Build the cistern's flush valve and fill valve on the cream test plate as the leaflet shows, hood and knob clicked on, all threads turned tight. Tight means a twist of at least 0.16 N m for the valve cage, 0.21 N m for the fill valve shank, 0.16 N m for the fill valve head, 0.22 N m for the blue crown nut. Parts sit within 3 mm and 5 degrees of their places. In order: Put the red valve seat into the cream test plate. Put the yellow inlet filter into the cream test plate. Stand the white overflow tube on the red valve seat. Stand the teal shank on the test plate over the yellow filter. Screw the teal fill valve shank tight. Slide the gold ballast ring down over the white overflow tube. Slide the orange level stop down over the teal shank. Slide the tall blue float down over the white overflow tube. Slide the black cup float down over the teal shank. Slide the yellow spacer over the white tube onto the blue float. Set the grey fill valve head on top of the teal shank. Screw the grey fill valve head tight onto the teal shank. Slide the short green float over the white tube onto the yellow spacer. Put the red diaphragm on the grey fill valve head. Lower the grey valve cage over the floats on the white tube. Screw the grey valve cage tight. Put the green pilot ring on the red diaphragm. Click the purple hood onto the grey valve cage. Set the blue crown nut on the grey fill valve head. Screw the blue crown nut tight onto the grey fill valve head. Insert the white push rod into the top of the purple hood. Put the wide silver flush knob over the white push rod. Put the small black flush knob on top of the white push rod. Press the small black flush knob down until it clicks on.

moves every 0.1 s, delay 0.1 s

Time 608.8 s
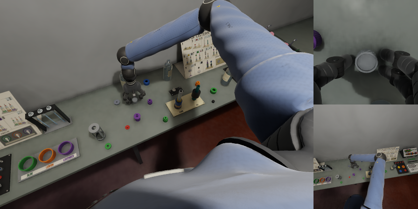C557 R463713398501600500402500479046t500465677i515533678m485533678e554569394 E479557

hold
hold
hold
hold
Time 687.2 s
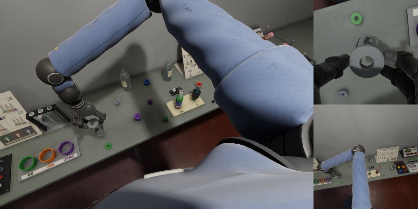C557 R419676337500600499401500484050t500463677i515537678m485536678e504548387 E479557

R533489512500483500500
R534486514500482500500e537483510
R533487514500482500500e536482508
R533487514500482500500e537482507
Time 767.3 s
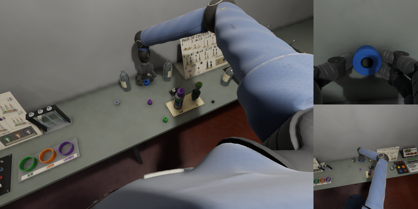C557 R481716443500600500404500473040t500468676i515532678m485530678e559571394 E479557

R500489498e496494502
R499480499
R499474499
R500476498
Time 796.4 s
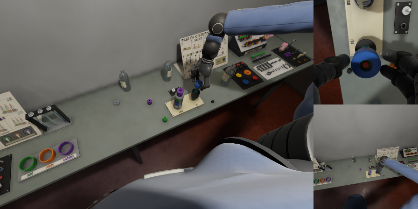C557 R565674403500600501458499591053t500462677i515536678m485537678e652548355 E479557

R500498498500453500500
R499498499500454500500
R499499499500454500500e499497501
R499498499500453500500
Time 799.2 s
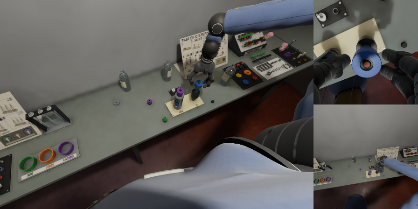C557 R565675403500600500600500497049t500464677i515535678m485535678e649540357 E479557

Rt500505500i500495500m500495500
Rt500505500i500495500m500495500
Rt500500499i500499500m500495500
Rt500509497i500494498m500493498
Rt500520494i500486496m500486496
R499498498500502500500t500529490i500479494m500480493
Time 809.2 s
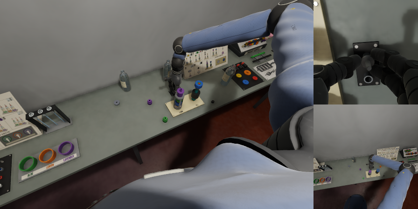C557 R532712420500600500470500595013t500481677i515517679m485517678e613567381 E479557

R499491499
R499489499
R499487498
R499483498
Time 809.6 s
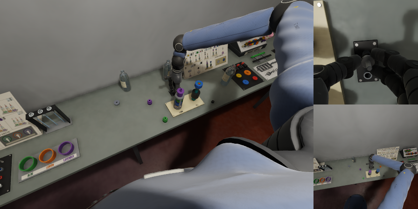C557 R531709420500600500470500595013t500482677i515518679m485518678e614565381 E479557

R499481498
R499484499
R499488499
R500493499
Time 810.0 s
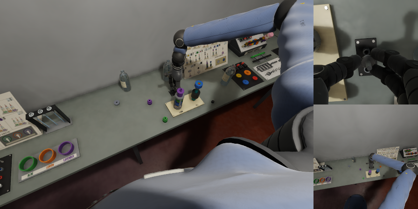C557 R531702420500600501470499595013t500482677i515518679m485518678e616562380 E479557

hold
hold
hold
R500493496500498500500e501495500
R500487494500495500500
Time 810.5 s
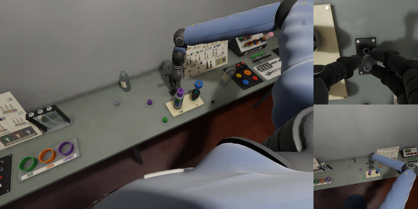C557 R531702420500600500470500595013t500482677i515518679m485518678e617562380 E479557

R501477491501491500500
R502469487501487501500
R503464483501484501500
R504463482501482500500e517481491
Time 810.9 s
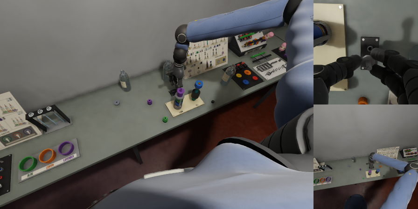C557 R532693417499600501457498590013t500482677i515518679m485518678e621556378 E479557

R503466482501481500500e515480492
R503469482500481501500
R504471481500481501500
R504472481500481501500
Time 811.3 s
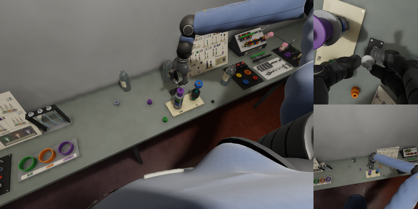C557 R534678410497600503434496575013t500482677i515518679m485518678e629547374 E479557

R504473482500481501500
R504474482500481501500t500504499i500495498m500496499
R503475482500481501500e514489489
R503476482500481501500
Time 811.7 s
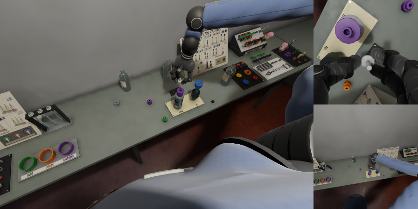C557 R536666402495600503415494552013t500482677i515517679m485517678e636543368 E479557

R503479484500483501500
R503484485500486501500
R501488490500490501500
R500492494500494500500
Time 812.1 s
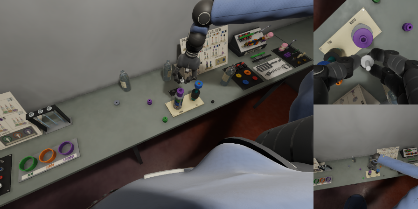C557 R538658395492600502404492528013t500481677i515517678m485517678e642540364 E479557

R500495496500497500500
hold
hold
hold
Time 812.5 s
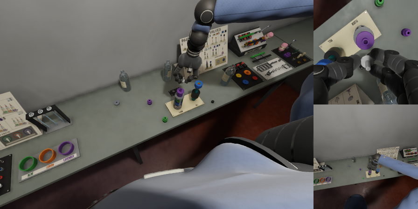C557 R538656394491600502403491523013t500481677i515517678m485517678e643540363 E479557

R498502496500500499500
R497506493500500498500
R496510489500500498500
R496512487501500497500
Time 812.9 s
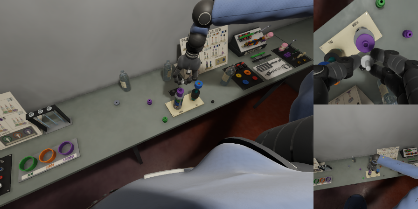C557 R537659392493600501403493523013t500481677i515517678m485517678e642540364 E479557

R497510490
R498506493e499501501
R499503496
hold
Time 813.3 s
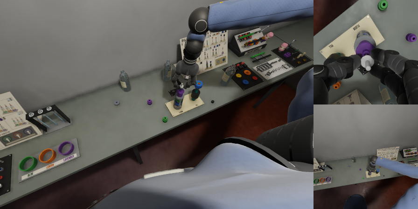C557 R537663389496600502403495522013t500481677i515517678m485517678e639541366 E479557

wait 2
R500499498
R500500498
R500502498
R499505499
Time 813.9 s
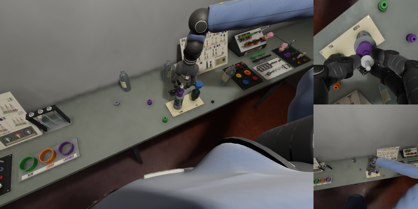C557 R537664389495600502403495522013t500481677i515517678m485517678e639541366 E479557

R499507499
R500506499
R500504499
R499503499
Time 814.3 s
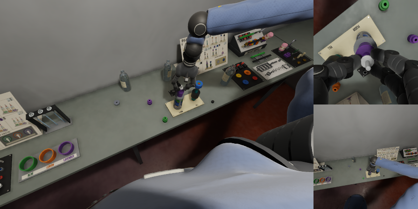C557 R537667389495600502403495522013t500481677i515517678m485517678e639543367 E479557

hold
hold
hold
Rt500503499i500499499m500499499
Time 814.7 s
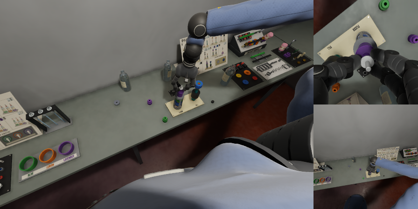C557 R537668389495600502403495522013t500481677i515517678m485516678e639543367 E479557

Rt500499500i500500501m500500501
Rt500498500i500501500m500502500
Rt500497500i500503500m500503500
Rt500496500i500504500m500504500
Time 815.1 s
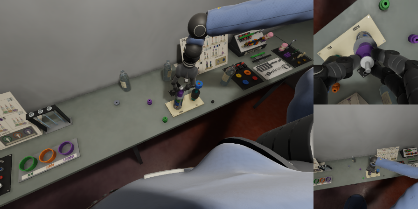C557 R537668389495600502403495522016t500480677i515518678m485518678e639543367 E479557

Rt500494500i500507500m500507500
hold
hold
hold
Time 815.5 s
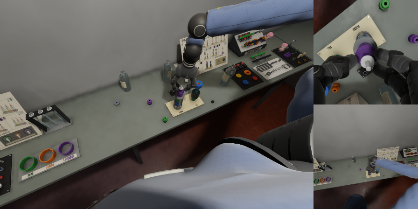C557 R537668389495600502403495522028t500474677i515524678m485524678e639543367 E479557

hold
hold
hold
hold
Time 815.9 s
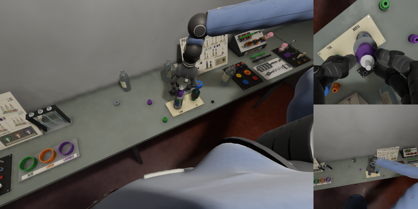C557 R537668389495600502403495522029t500473677i515525678m485525678e639543367 E479557

hold
hold
hold
hold
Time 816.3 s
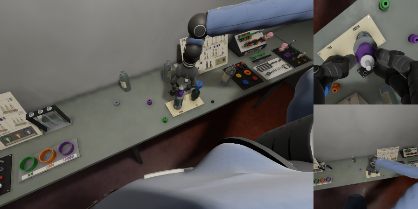C557 R537668389495600502403495522029t500473677i515525678m485525678e639543367 E479557

hold
R500493498t500493500i500508500m500508500
R499485498t500491500i500510500m500510500
R496473499t500492499
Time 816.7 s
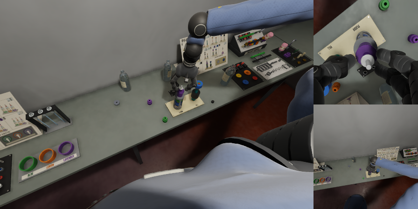C557 R537666389495600502403495523037t500469677i515529678m485529678e639543366 E479557

R492465499e500484499
R481466500500500499500
R468473501
R455490503
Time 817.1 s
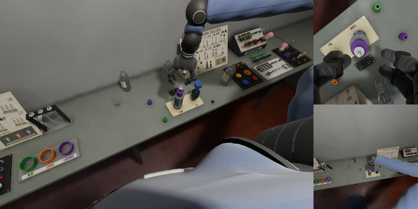C557 R531653389495600503403495523049t500464676i515535678m485535678e637537368 E479557

R447508504499500499500e448499532
R444522504e444506532
R443527503500500499500e443513530
R444530502e443518526
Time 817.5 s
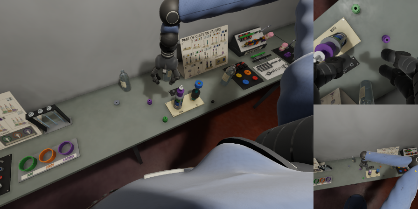C557 R508657391497600501403497523049t500464676i515535678m485535678e615535381 E479557

R444531502e442520523
R445531503500500500500e442521519
R445531503e444523515
R445533503
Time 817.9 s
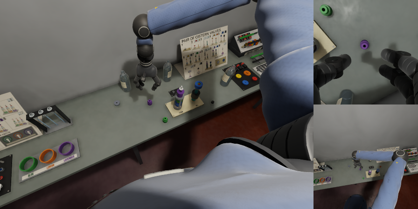C557 R484672393499600500403499523049t500464676i515535678m485535678e587543392 E479557

R444531504501500500500
R443532504e439524506
R444532504e442524502
R444531504500500500500e442526499
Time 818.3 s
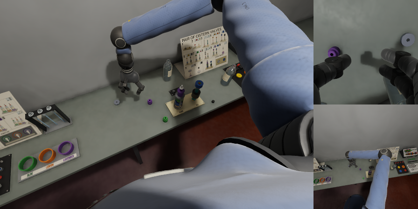C557 R459686395500600500403500523049t500464676i515535678m485535678e560552395 E479557

R445530504e442525496
R450529503
R457522504
R471517501501500500500
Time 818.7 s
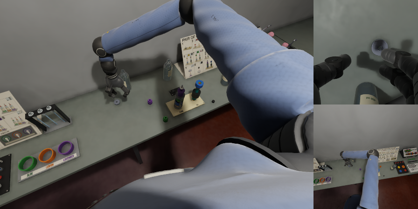C557 R437699396500600499403501523049t500464676i515535678m485535678e535562394 E479557

R482510501
R492504500
hold
hold
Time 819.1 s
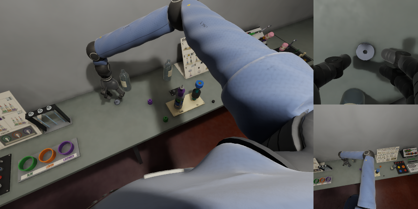C557 R430703397501600499403501523049t500464676i515535678m485535678e526567392 E479557

hold
hold
R500504499
R500510499
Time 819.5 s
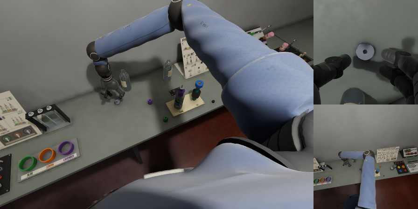C557 R430703397500600500403500523049t500464676i515535678m485535678e526567392 E479557

R501517499e496511497
R501522499501500501500e496513497
R501522498
R500516499
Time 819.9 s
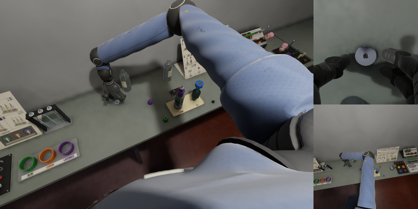C557 R431713397500600500403500523049t500464676i515535678m485535678e525572391 E479557

R500509499
R500505498
hold
hold
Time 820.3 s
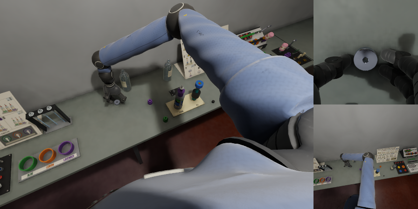C557 R430716397499600500403499523048t500464676i515534678m485535678e524575390 E479557

R500500498t500504500i500495500m500495500
R500499497
R500498497t500504500i500495500m500495500
Rt500504500i500495500m500495500
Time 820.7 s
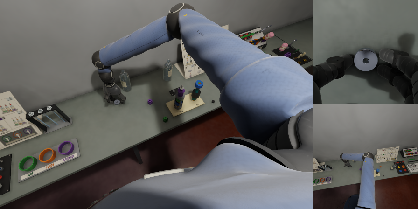C557 R431716397499600500403499523041t500467676i515531678m485531678e525575390 E479557

Rt500504500i500495500m500495500
Rt500504500i500495500m500495500
Rt500501500i500495500m500495500
Ri500499500m500499500
Rt500504499i500498499m500498499
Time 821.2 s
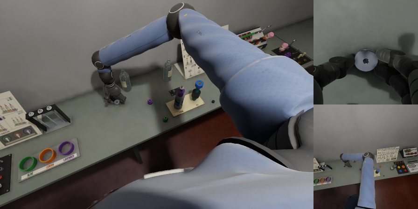C557 R431716397500600500403499523033t500470677i515526678m485525678e525575390 E479557

Rt500507498i500497498m500497498
hold
Ri500496499m500496499
hold
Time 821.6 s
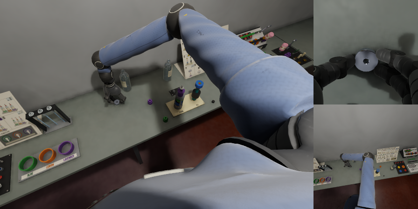C557 R431716397500600500403499523032t500471676i515526678m485525678e525575390 E479557

hold
R500495499
R500490499
R499481499
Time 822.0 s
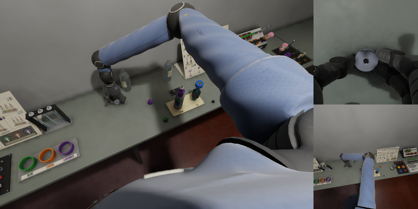C557 R431715397500600500403499523032t500471676i515526678m485525678e525575390 E479557

R499475499
R499477499
R500483499
R500491499
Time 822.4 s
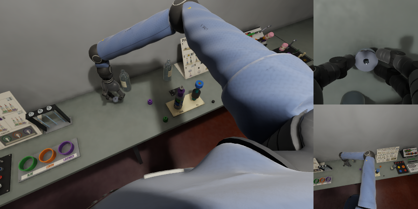C557 R431706397499600501403499523032t500471676i515526678m485525678e527570392 E479557

hold
hold
hold
hold
R505496498500499499500e501497500
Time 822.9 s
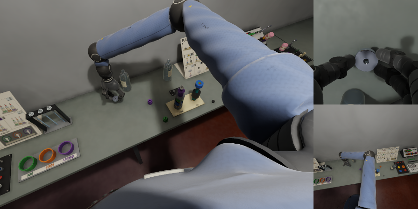C557 R431705397500600500403499523032t500471676i515526678m485525678e527569392 E479557

R512492498500498500500e509491503
R522486498500497500500e521489505
R532482497501496500500e532489506
R540477497501494500500e541483506
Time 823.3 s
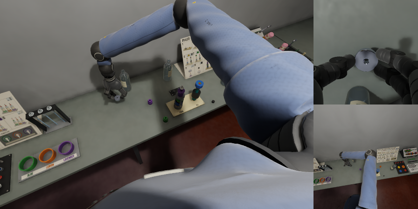C557 R436702397500600500402500520032t500471676i515526678m485525678e532565393 E479557

R546476497500493500500e544479506
R547474497500493500500
R548474496500493500500
R548471497500493500500
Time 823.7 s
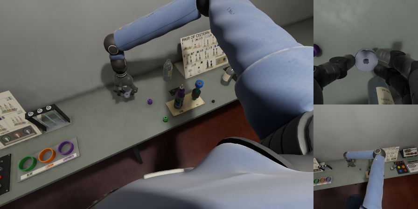C557 R455691396499600502401499510032t500471676i515526678m485525678e552555396 E479557

R547473497500493499500e547480497
R546474497500493499500
R546474497500493500500e548479492
R548474497500493500500
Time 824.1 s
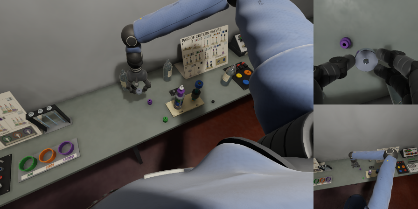C557 R476681395498600503400498500032t500471676i515526678m485525678e574547394 E479557

R547473498500494500500
R547475496500494499500
R548473497500493499500e552483481
R546473497500493500500e552484478
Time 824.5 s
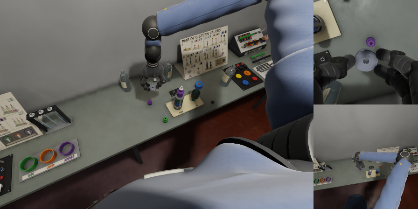C557 R497671394497600504401497489032t500471676i515526678m485525678e597541388 E479557

R547473497500493500500e553487475
R547472497500493500500e550489473
R546474497500493499500e551491471
R541477498501494499500e545494472
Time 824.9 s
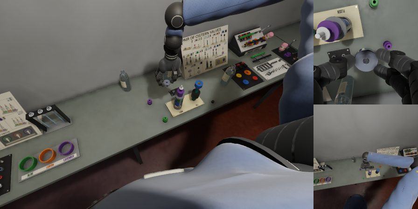C557 R518659394496600504402497478032t500471676i515526678m485525678e620533378 E479557

R535480498500495500500e537496474
R524485498500497499500e526500482
R513491498500498499500e516500489
R505496499
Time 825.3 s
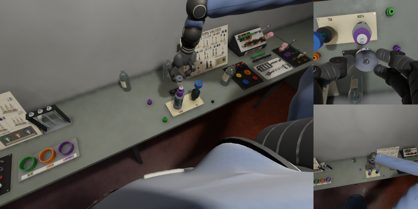C557 R533650394495600504404496471032t500471676i515526678m485525678e636531367 E479557

hold
hold
R500498498
hold
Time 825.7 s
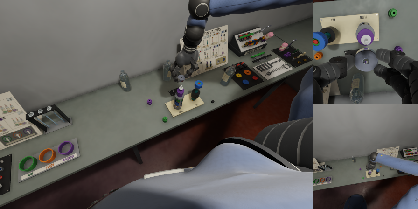C557 R535650394495600504405497470032t500471676i515526678m485525678e638530366 E479557

hold
R500502496
R500506493499500499500
R501511490
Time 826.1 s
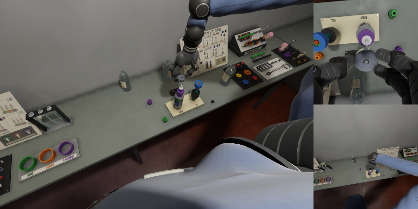C557 R535650393496600504405497470032t500471676i515526678m485525678e638531366 E479557

R501514489499500498500
R502511490
R500507493499500499500
R500502496
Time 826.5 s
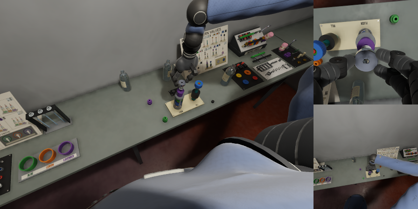C557 R536656389498600502405499470032t500471676i515526678m485525678e637533367 E479557

hold
hold
hold
R499499499
R499501499
